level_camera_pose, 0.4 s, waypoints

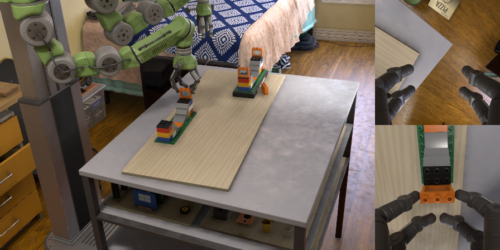R -59 807 1783, 0 100 0, -94 0 35, 50, tips 18 -32 146, 18 33 146, -18 10 141, -18 -10 141. L 33 744 2285, 0 100 0, -19 0 98, 71, tips 18 44 147, 18 -43 147, -18 -43 147, -18 43 147. Base. Camera 923, -3 48 88, 100 7 0
R485702696500600500406500535050t500500500i500500500m500500500r500500500 L508686821500600500481500598071t500500500i500500500m500500500r500500500 B500500500

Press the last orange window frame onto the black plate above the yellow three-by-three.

R487691684500600500406500535067t500491501i500507501m500530506r500470506 L519686800500600500481500598071r500501500
